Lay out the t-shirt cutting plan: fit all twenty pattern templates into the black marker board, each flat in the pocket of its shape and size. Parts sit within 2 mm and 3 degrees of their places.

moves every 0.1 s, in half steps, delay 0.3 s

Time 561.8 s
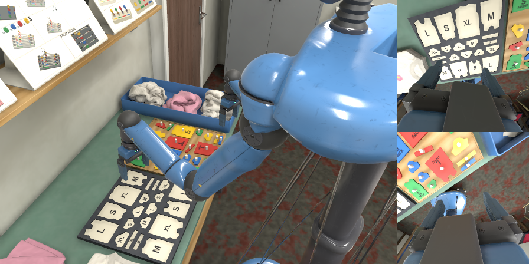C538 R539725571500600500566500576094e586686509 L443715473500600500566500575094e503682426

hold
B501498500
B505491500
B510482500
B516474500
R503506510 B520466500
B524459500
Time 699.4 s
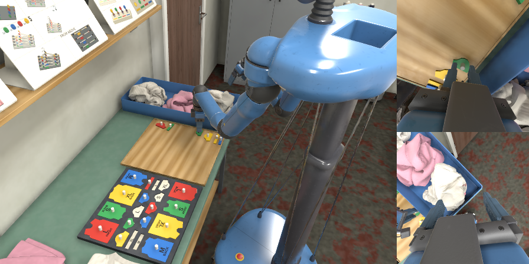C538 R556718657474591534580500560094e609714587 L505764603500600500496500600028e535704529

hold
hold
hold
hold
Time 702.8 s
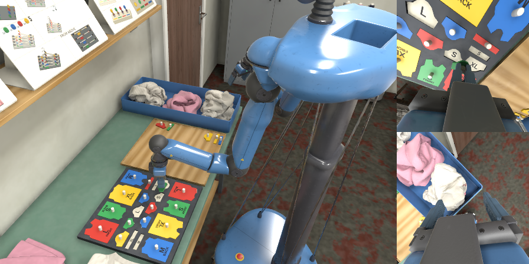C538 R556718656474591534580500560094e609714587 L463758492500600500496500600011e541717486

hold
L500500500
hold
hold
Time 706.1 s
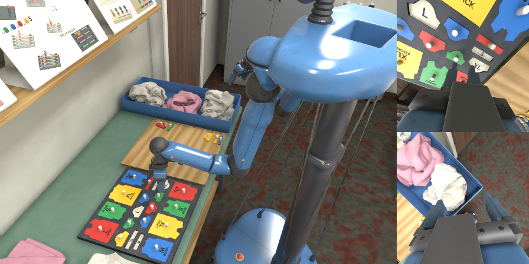C538 R556718656474591534580500560094e609714587 L465759494500600500500500600028e542717486

L566500598502514499500
L566502598502514499500
L566500598502514499500
L567500600502516499500
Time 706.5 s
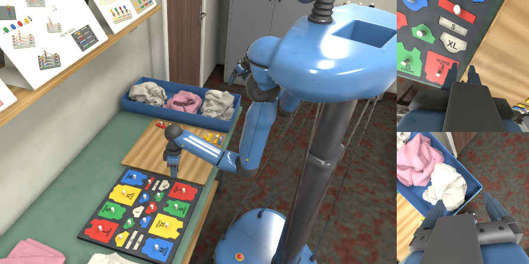C538 R556718657474591534580500560094e609714587 L479758515500600499510501599028e550718486

L565500601502516499500
L564500600502514499500
L566500598502514499500
L567500600502514499500
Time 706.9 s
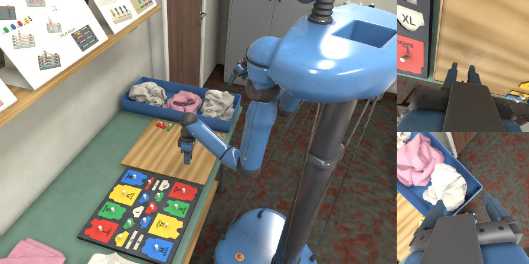C538 R556718656474591534580500560094e609714587 L494758537500600499522501598028e552718486

L565500601502514499500
L565500601502516499500
L564502600502516499500
L560502595502514499500
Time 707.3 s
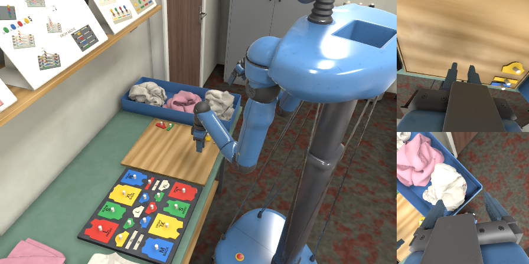C538 R556718656474591534580500560094e609714587 L508758558500600499532501595028e549718491

L557504587502512499500
L546506570502510499500
L532506551503508500500
L520504533
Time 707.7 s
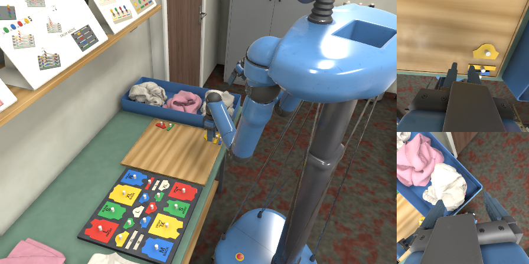C538 R556718657474591534580500560094e609714587 L522759580500600499543501590028e547716504

L511504517502502499500
L503502508
hold
L500500500
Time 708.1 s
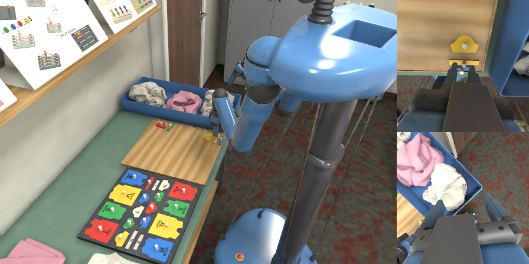C538 R556718657474591534580500560094e609714587 L529760590500600500547500588028e547713513

hold
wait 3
L500510500
L502520499
L502524499
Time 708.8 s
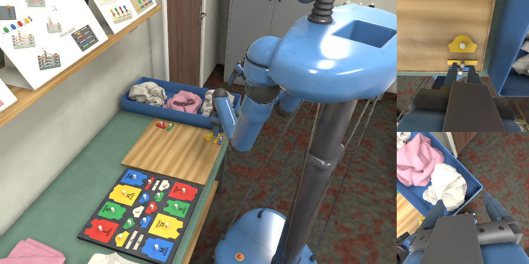C538 R556718657474591534580500560094e609714587 L529760590500600500547500588028e547713513

L500524500500500500472
L500518500
L500510500
L500504500
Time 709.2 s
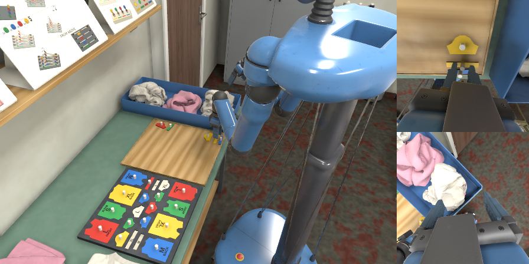C538 R556718657474591534580500560094e609714587 L529765590500600500547500588028e547713513

hold
hold
hold
hold
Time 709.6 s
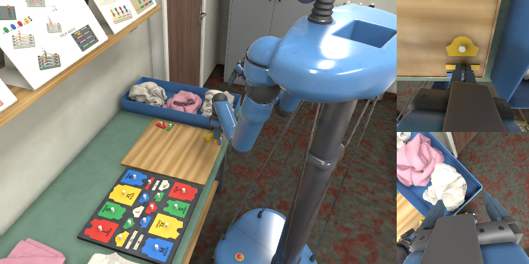C538 R556718657474591534580500560094e609714587 L529767590500600500547500588011e547713513

L500492500
L500480500
L500468500
L499462498
L494466489
L489474479
L477484457
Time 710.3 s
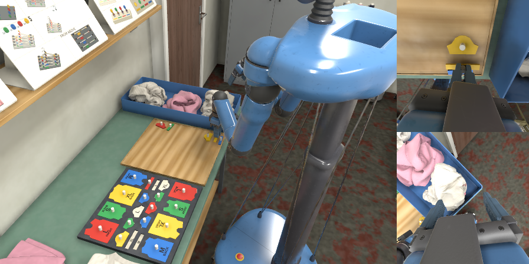C538 R556718657474591534580500560094e609714587 L529763590500600500547500588011e547713513

L464490437
L451496417
L442498401
L440498395
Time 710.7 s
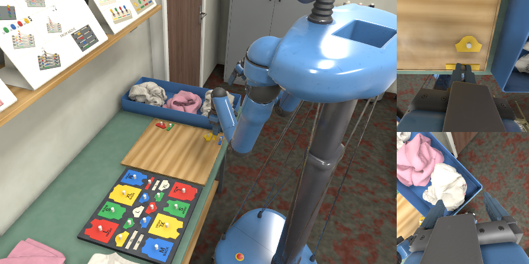C538 R556718657474591534580500560094e609714587 L526757585500600500547500588011e547714509

L441500397
L441502397
L440500395
L439500395
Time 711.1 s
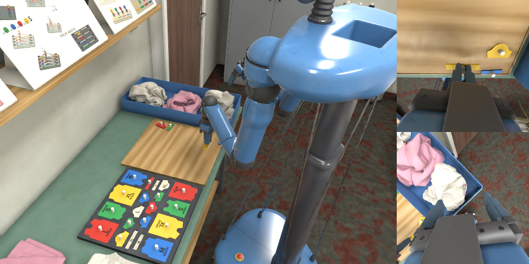C538 R556718656474591534580500560094e609714587 L514756564501600501547499588011e549717495

L439500395
L439500395
L438502394
L437500395
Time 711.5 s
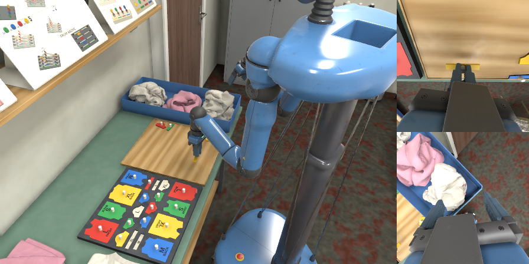C538 R556718657474591534580500560094e609714587 L501756541501600501547499588011e554718485

L438500396
L437500395
L437500395
L437500395
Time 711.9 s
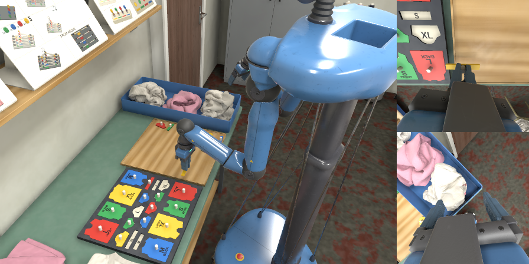C538 R556718656474591534580500560094e609714587 L488756518501600501547499588011e557718483

L437500395
L437500395
L437500395
L435500393
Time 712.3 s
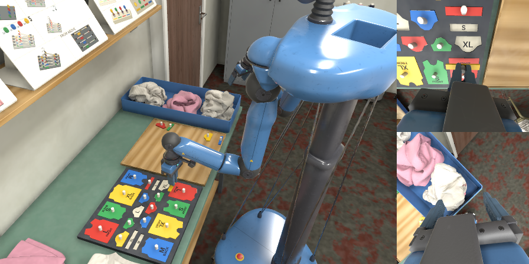C538 R556718657474591534580500560094e609714587 L474756494500600501547499588011e551718485

L435500393
L438500394
L437500395
L440500400
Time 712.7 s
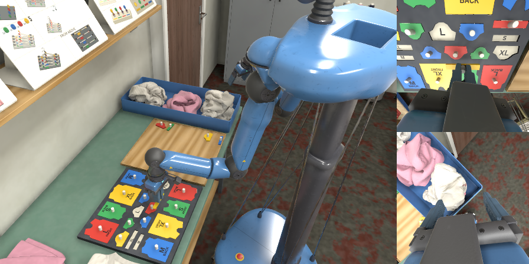C538 R556718657474591534580500560094e609714587 L461757471500600501547499588011e538717482

L445502409
L455504426
L466504446
L479506466
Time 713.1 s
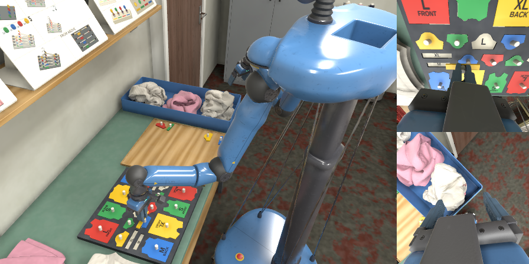C538 R556718656474591534580500560094e609714587 L448757448500600501547499588011e522712474

L489504483
L495500494
hold
hold
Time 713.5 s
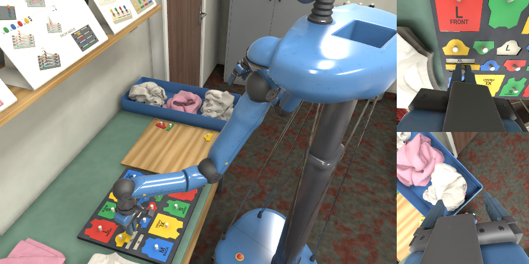C538 R556718656474591534580500560094e609714587 L441758435500600500547500588011e514707467

hold
L500500500
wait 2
L502510499
L503522498
L502524499
L500522500
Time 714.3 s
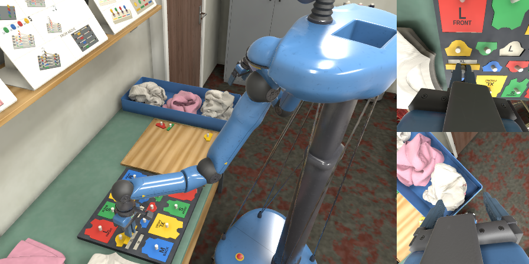C538 R556718656474591534580500560094e609714587 L440759435500600500547500588011e513706467

L500518500
L500514500
L500510500
L500506500500500500517
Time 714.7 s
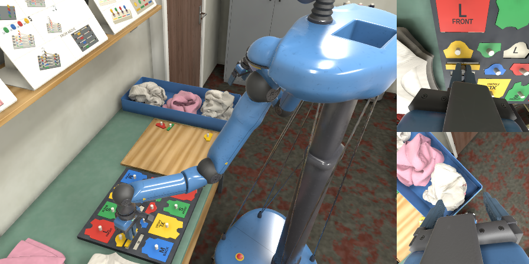C538 R556718656474591534580500560094e609714587 L440764434500600500547500588011e513707467

hold
hold
hold
hold
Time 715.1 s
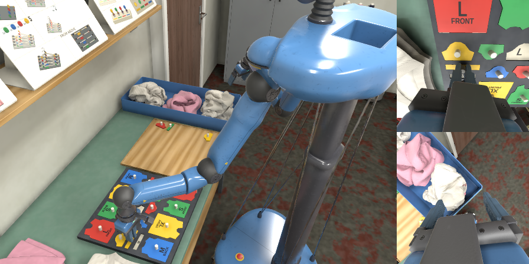C538 R556718657474591534580500560094e609714587 L440766434500600500547500588011e513707467

hold
hold
hold
L500494500
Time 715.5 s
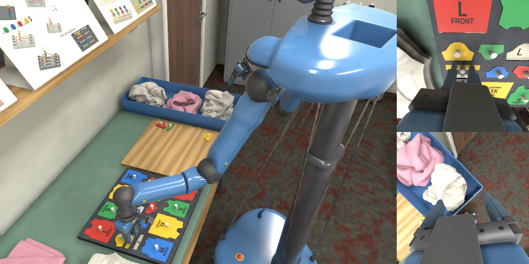C538 R556718656474591534580500560094e609714587 L440766434500600500547500588028e513707467

L500486500
L500478500
L501476502
L507476510
L514478522
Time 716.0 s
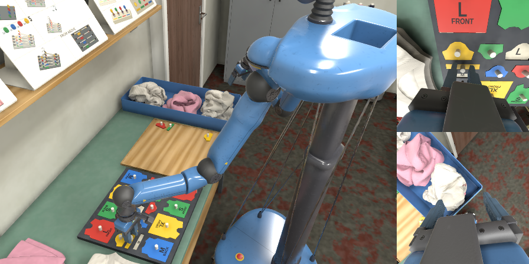C538 R556718656474591534580500560094e609714587 L440765434500600500547500588028e513707467

L526484540
L539490561500502500500
L551494582
L559498596500502500500
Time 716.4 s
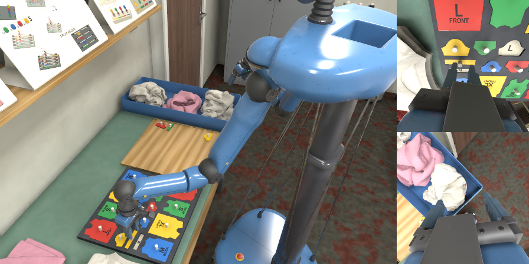C538 R556718656474591534580500560094e609714587 L442760437500600500547500588028e515708468

L564500602
L564500602502502499500
L564500602502502499500
L564502602502502499500
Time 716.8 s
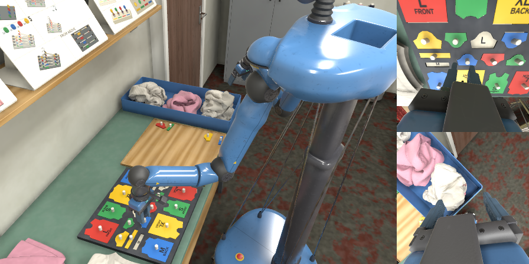C538 R556718656474591534580500560094e609714587 L452758454499600500548501587028e528714477

L564502602502502499500
L564500602
L564500602502502499500
L564502602
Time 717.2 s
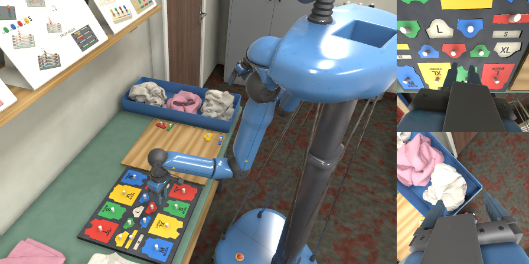C538 R556718657474591534580500560094e609714587 L467758477500600500550501587028e544717484

L561502602502502499500
L562500604
L562500604502502499500
L562500604503504500500
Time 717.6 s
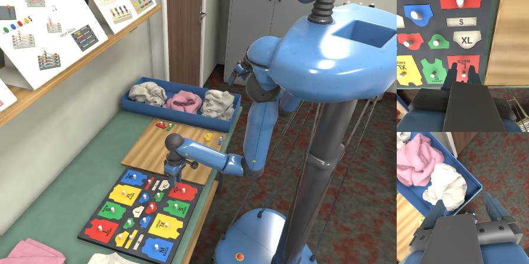C538 R556718657474591534580500560094e609714587 L481758500500600499551500586028e557718484

L562502604
L563502605502502499500
L563500605
L563500605502502499500
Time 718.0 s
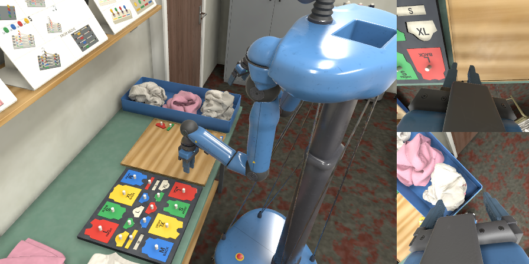C538 R556718656474591534580500560094e609714587 L495758523500600500553501585028e560718481

L563500605
L562500606502502499500
L562502606
L563502605502502499500
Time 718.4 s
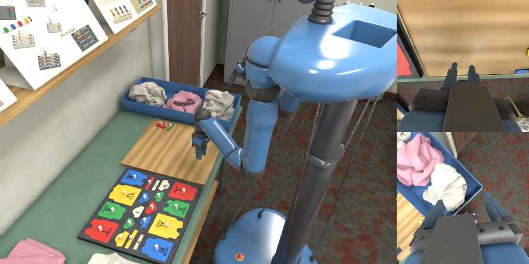C538 R556718656474591534580500560094e609714587 L509758545500600499554501584028e555718483

L560502600
L555504591502502499500
L545506574
L533506556
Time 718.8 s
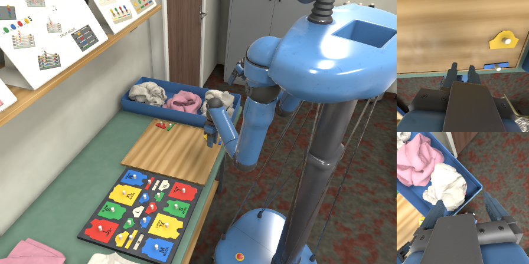C538 R556718657474591534580500560094e609714587 L523758568500600499555501583028e550717495

L520506535
L509506518
L503504508
hold
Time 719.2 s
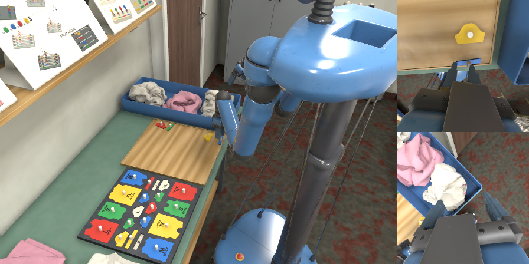C538 R556718657474591534580500560094e609714587 L533760584500600499556501583028e549715508

hold
hold
hold
hold
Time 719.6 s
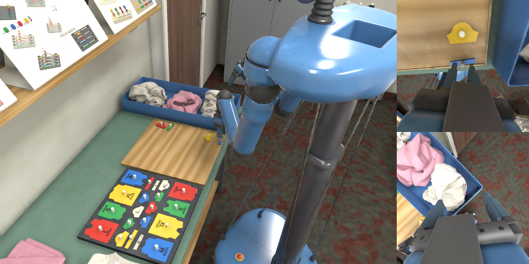C538 R556718657474591534580500560094e609714587 L534761587500600500556500583028e549714510

hold
L500510500
L500520500
L502524499
L500522500500502500472
L500516500
L500510500
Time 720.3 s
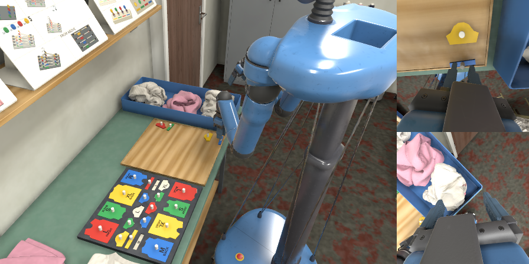C538 R556718657474591534580500560094e609714587 L534763587500600500556500583028e549715509

hold
hold
hold
hold
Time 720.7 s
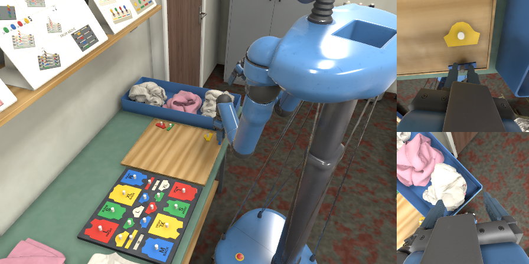C538 R556718657474591534580500560094e609714587 L534767587500600500557500582017e549715509

hold
L500490500
L500478500
L500468500
L499462498
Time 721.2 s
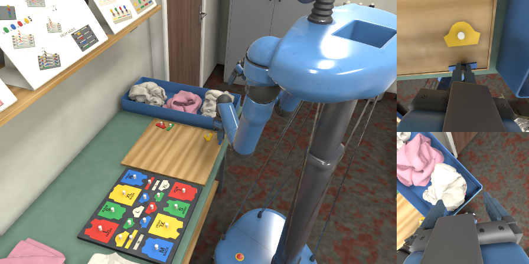C538 R556718657474591534580500560094e609714587 L534767587500600500557500582011e549715509

L494468489
L486476475
L475484454
L463492432
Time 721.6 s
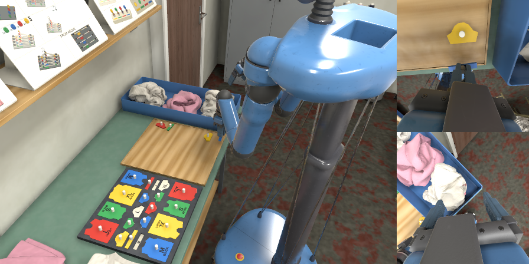C538 R556718657474591534580500560094e609714587 L534759587500600500557500582011e549715509

L450496409
L441498394
L436500388498502501500
L436500388
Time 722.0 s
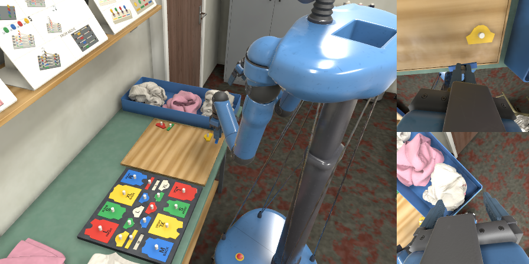C538 R556718657474591533580500560094e609714587 L527757575501600500557500582011e549716502

L436500388498502501500
L436500388
L436500388498502501500
L435500386
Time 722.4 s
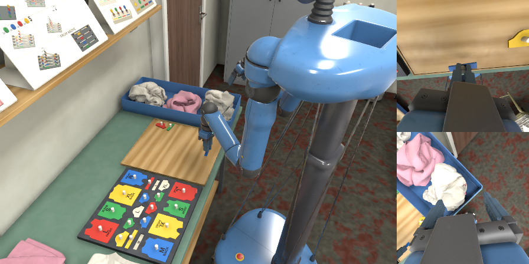C538 R556718656474591534580500560094e609714587 L513756550501600500558499582011e553718486

L435502386498502501500
L435502386
L435500386
L435500386498502501500
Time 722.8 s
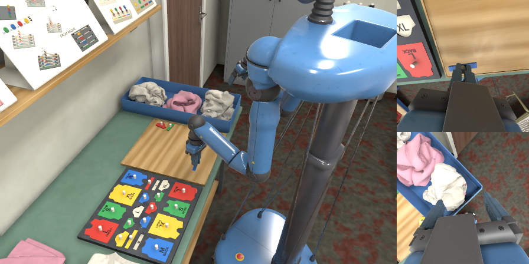C538 R556718656474591534580500560094e609714587 L499756524501600501559499581011e561718479

L433500387
L433500387
L435500386497502502500
L434500384
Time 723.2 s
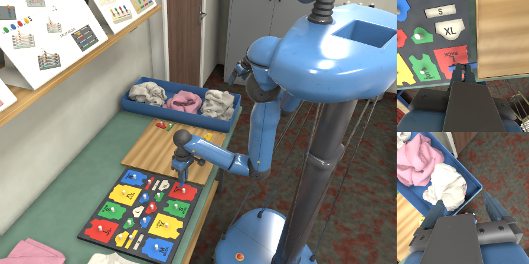C538 R556718657474591534580500560094e609714587 L485756499501600501560498580011e562718483

L432500386497502500500
L432500386
L434500384498502501500
L435500386
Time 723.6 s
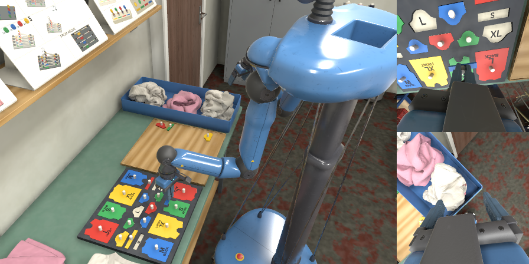C538 R556718657474591534580500560094e609714587 L471756474500600501560499580011e550718485

L438502394
L442504401498502501500
L453504420
L465504441
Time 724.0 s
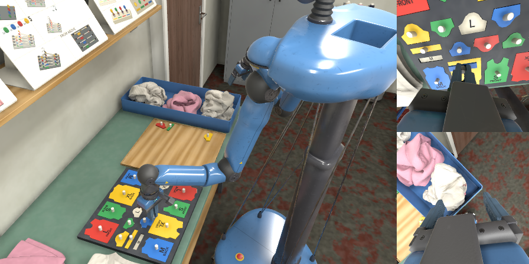C538 R556718657474591534580500560094e609714587 L458757449500600501561499579011e533715478

L476504463
L488504481
L495502494
hold
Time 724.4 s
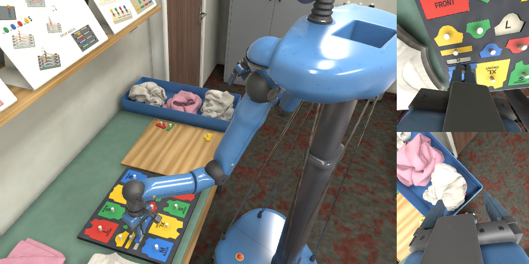C538 R556718656474591534580500560094e609714587 L449758433500600501562499578011e520710469

hold
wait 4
L500510500
L499520498
L499524498
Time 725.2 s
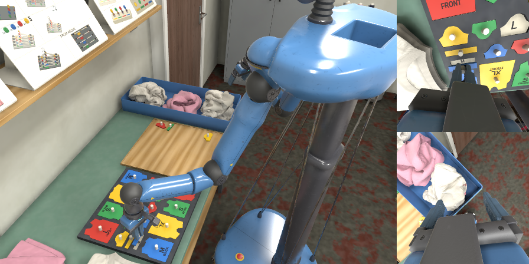C538 R556718656474591534580500560094e609714587 L448759432500600500562500578011e519709467

L500522500
L500518500
L501514502
L500508500
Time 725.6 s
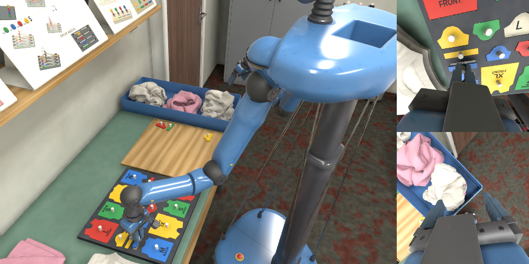C538 R556718656474591534580500560094e609714587 L447763432500600500562500578011e519709467

L500506500500502500517
hold
hold
hold
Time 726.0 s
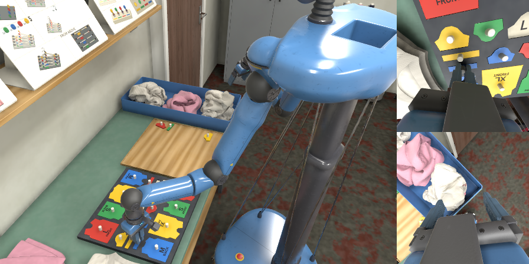C538 R556718657474591534580500560094e609714587 L447766432500600500562500578011e519709468

hold
hold
L500494500
L500486500
L500478500
